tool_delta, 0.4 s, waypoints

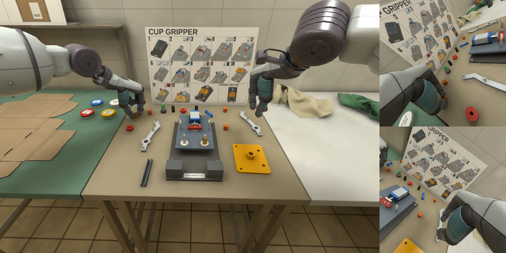R 207 279 473, 0 100 0, -7 0 100, 10, tips 21 37 153, 23 80 155, 9 55 93. L -215 369 586, 0 100 0, -66 0 -75, 0, tips 21 -44 153, 24 -73 154, 9 -54 85. Base. Camera 393, 0 60 80, 100 0 0

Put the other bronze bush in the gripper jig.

R500500500500500500499t500500500i500500500m499500500 L500500491500500500501t501493498i501507498m500500495
